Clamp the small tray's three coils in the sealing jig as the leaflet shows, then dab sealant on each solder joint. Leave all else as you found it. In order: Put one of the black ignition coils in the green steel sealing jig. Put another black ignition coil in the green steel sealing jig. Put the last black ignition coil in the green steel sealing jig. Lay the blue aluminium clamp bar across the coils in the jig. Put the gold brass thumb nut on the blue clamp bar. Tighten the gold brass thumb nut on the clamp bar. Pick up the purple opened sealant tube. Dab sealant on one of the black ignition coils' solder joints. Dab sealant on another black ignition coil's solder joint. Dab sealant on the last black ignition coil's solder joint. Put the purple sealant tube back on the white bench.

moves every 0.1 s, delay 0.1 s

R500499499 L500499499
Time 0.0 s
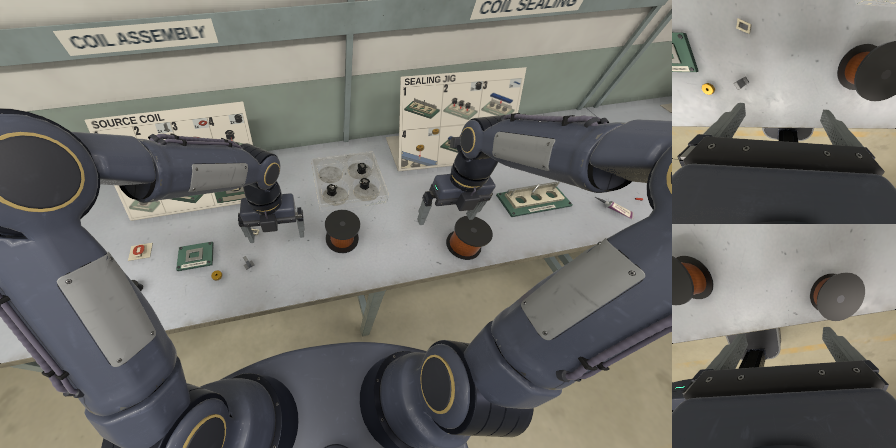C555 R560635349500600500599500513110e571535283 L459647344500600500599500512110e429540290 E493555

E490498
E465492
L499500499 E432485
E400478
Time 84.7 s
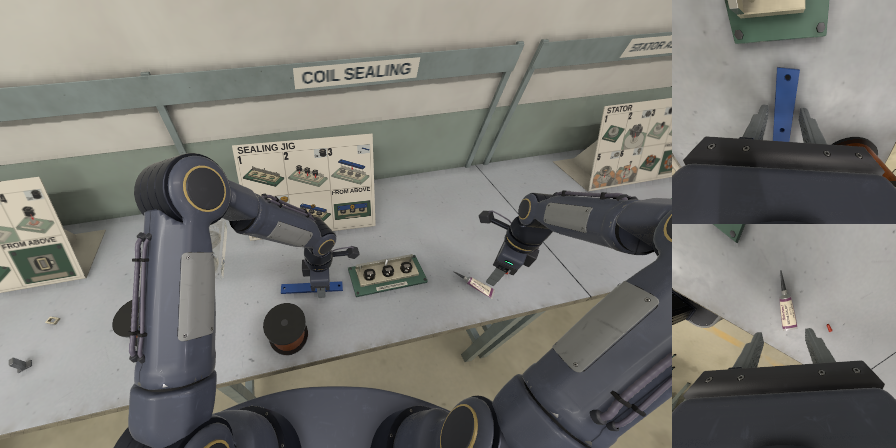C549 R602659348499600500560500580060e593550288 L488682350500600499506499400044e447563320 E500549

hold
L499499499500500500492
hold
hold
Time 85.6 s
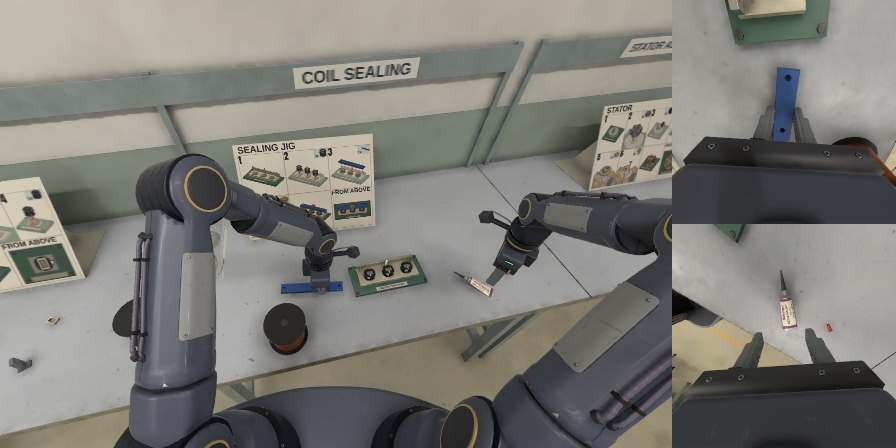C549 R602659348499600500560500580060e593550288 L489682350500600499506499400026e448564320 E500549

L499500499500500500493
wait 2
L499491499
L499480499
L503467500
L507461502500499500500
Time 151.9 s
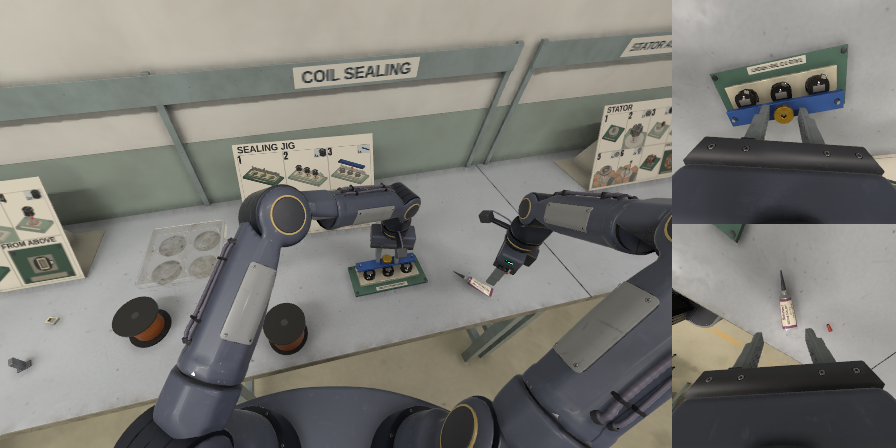C549 R602659348499600500560500580060e592550288 L535670365499600500400499501041e474581325 E500549

L500499499501469500500
L500499499500469499500
L499499499500469499500
L498499499500469500500
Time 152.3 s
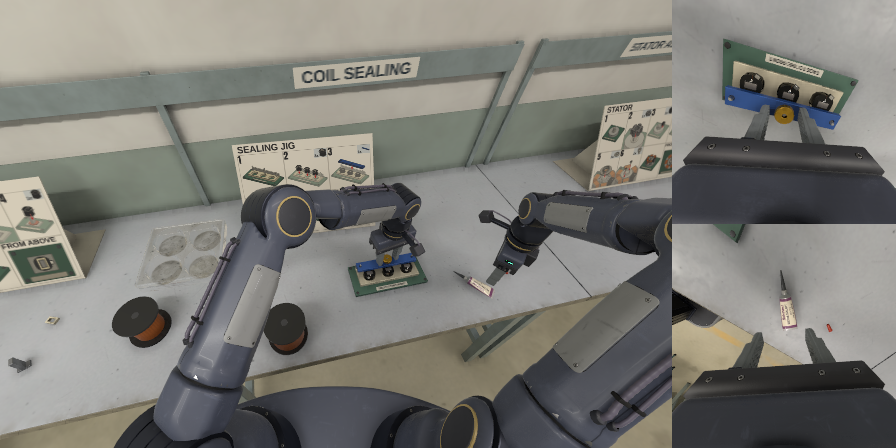C549 R602659348499600500560500580060e592550288 L535670365500600500410500456041e476579324 E500549

L499499499500469500500
L499499499500469500500
L499499499500468500500
L499499499500469500500
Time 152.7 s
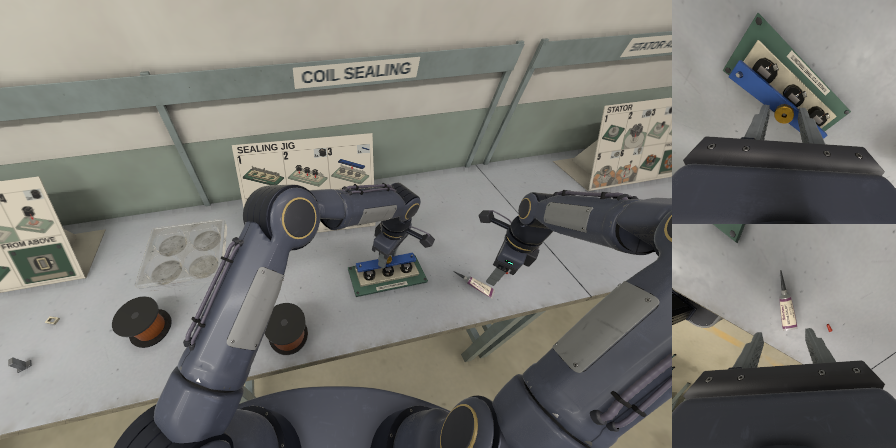C549 R602659348499600500560500580060e592550288 L535670365500600500440500420041e478577322 E500549

L499499499500468500500
L499499499500468500500
L499499499500469499500
L499499499500469499500
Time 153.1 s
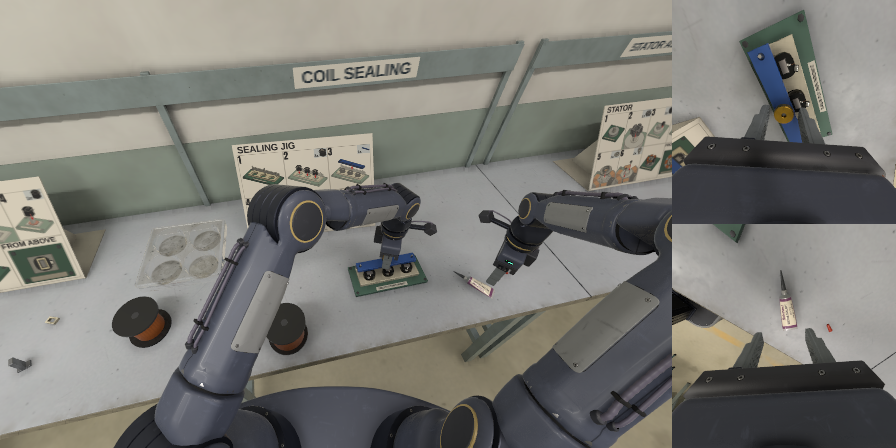C549 R602659348499600500560500580060e592550288 L535670365500600500482500402041e480576320 E500549

L499499499500469500500
L499499499500469500500
L499499499500469500500
L499499499500469500500
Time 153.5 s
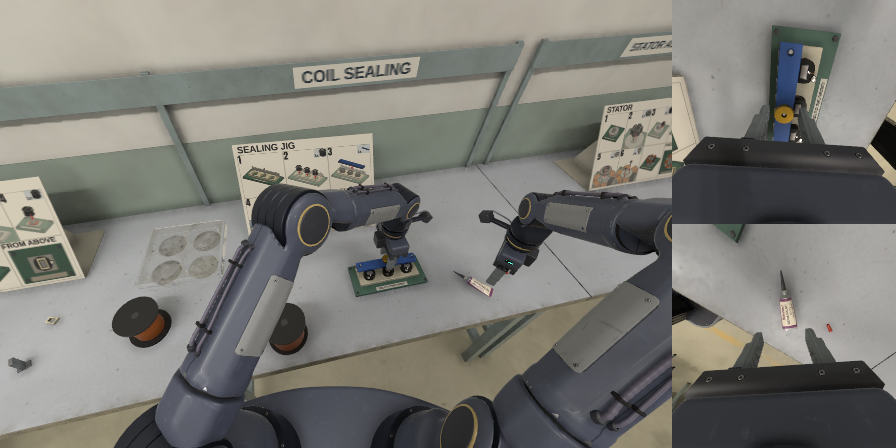C549 R602659348499600500560500580060e592550288 L535670365501600500528500404041e483574318 E500549

L499499499500469500500
L499500499500469500500
L499500499500469500500
L499499499500473499500
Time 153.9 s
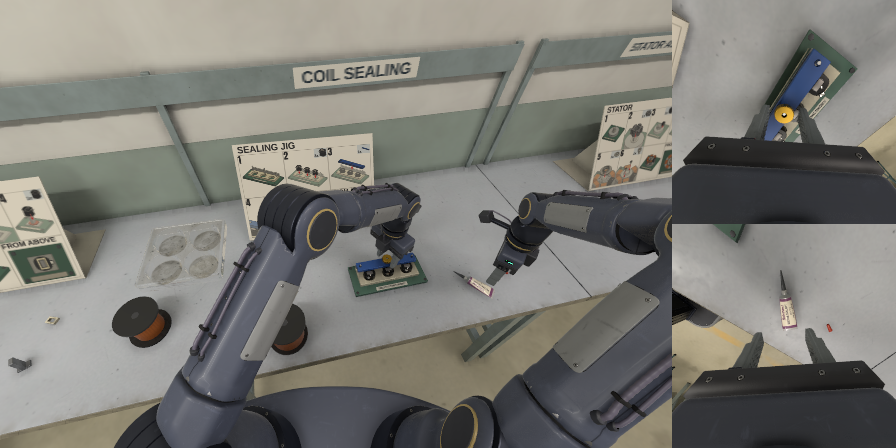C549 R602659348499600500560500580060e592550288 L535670366500600500568500427041e485573316 E500549

L499499499500484499500
L498499500500494500500
hold
L500499499
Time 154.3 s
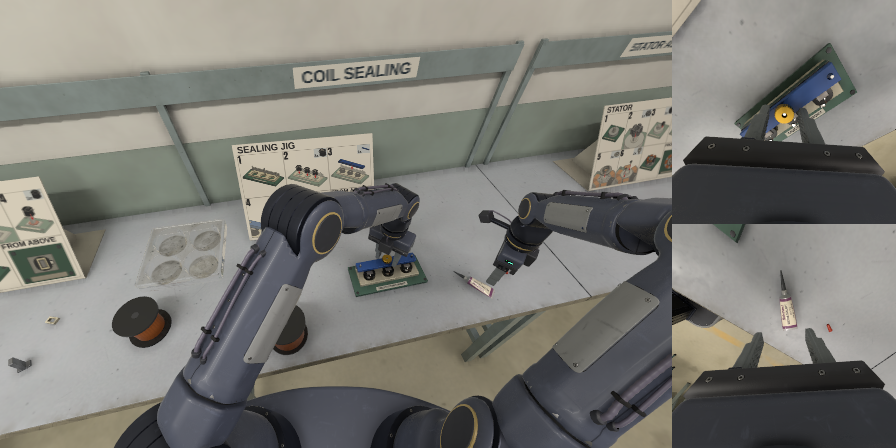C549 R601659348499600500560500580060e592550288 L535670366501600500585499447041e487573315 E500549

hold
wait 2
L499499499500500500496
hold
hold
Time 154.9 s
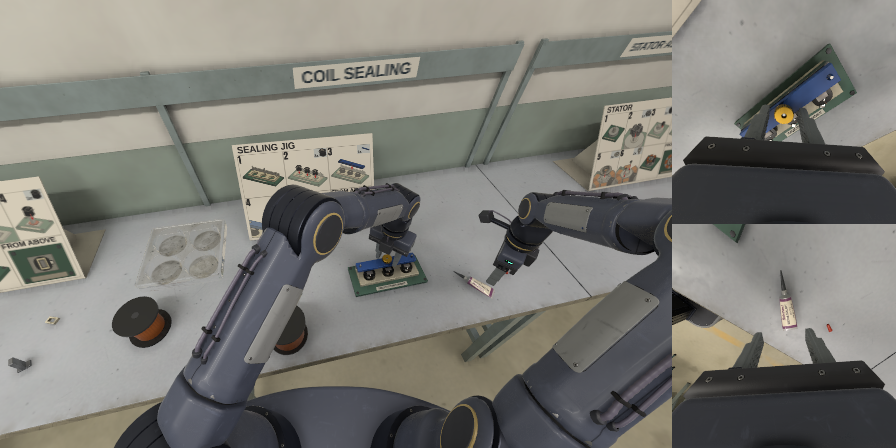C549 R602659348499600500560500580060e592550288 L535670366501600500585499447041e487573315 E500549

L499499499500500500496
hold
L499499499500500499496
hold
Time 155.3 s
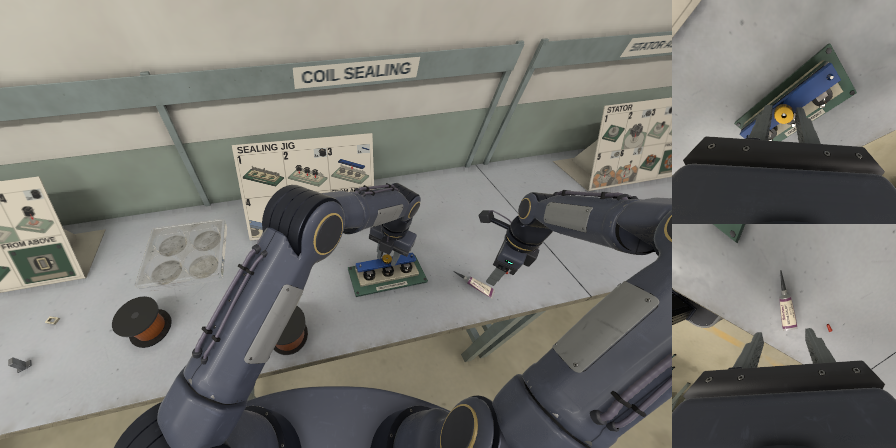C549 R602659348499600500560500580060e592550288 L535670366500600500585500447033e487573315 E500549

L499499499500500500496
hold
L499499499500500500496
hold
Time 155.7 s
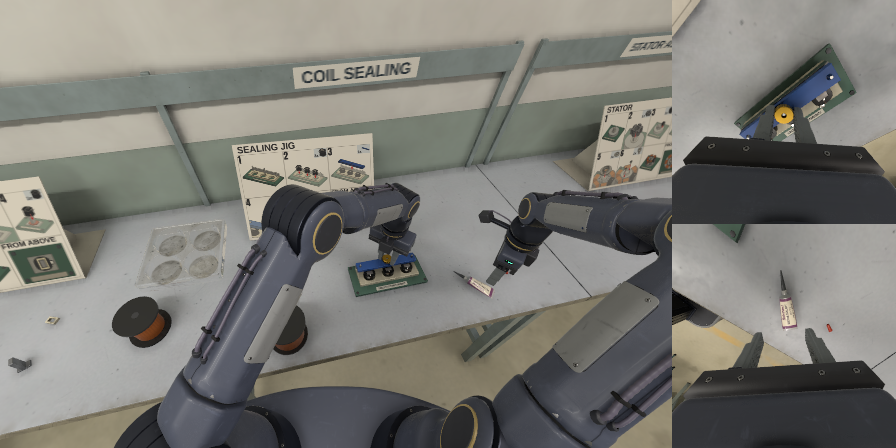C549 R602659348499600500560500580060e592550288 L535670366501600500585499447026e487573315 E500549

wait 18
L499499499500505500500
L499499499500518500500
L499499499500531500500
L499499499500535500500
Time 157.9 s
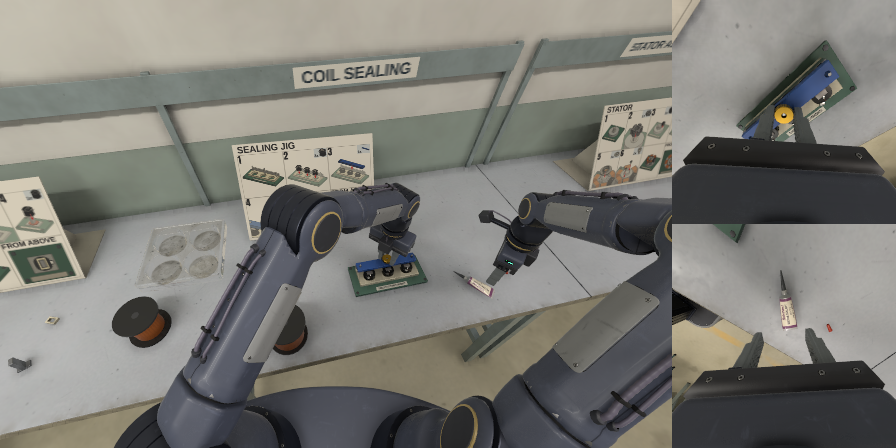C549 R601659348499600500560500580060e592550288 L535670366501600500578499437026e486573316 E500549

L499499499501537500500
L499499499501537500500
L499499499500537500500
L499500499500536500500
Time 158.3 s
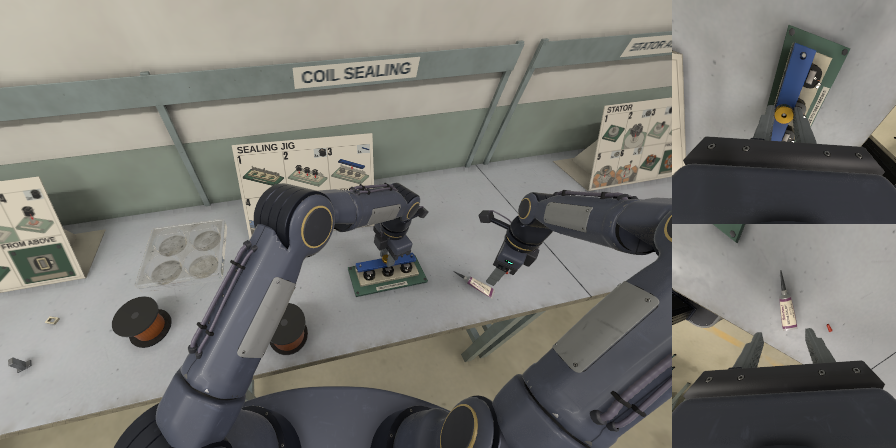C549 R601659348499600500560500580060e592550288 L535670366501600500536499407026e483574318 E500549

L499500499500537500500
L499500499500537500500
L499499499500537500500
L499499499500537500500
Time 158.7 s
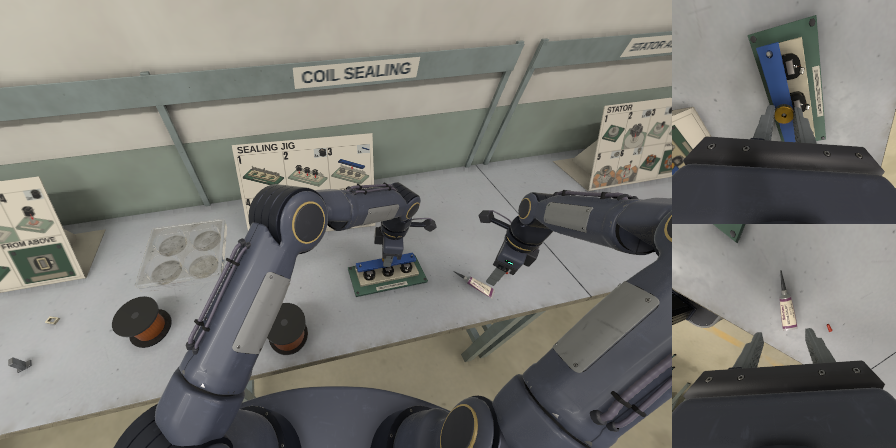C549 R602659348499600500560500580060e592550288 L535670365500600499483499401026e480576321 E500549

L499499499500537500500
L499499499500537500500
L499499499500537500500
L499499499500537500500
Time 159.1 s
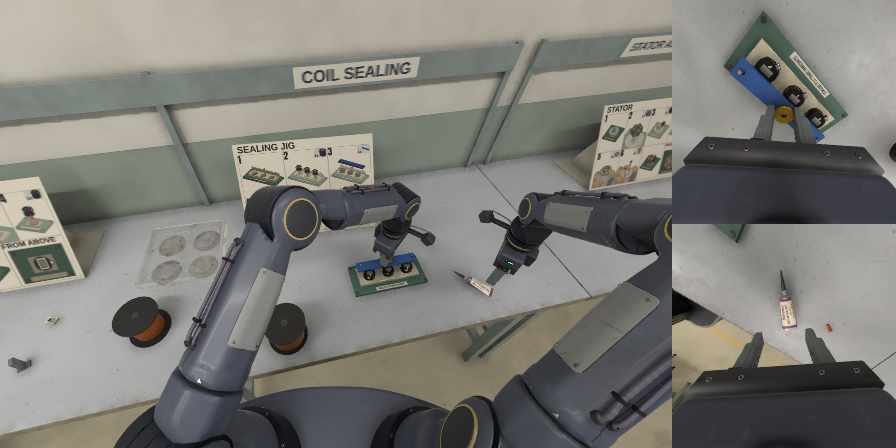C549 R602659348499600500560500580060e592550288 L535670365500600499440499420026e478578322 E500549

L499499499500536500500
L499499499500536500500
L499499499500537500500
L499499499500536500500
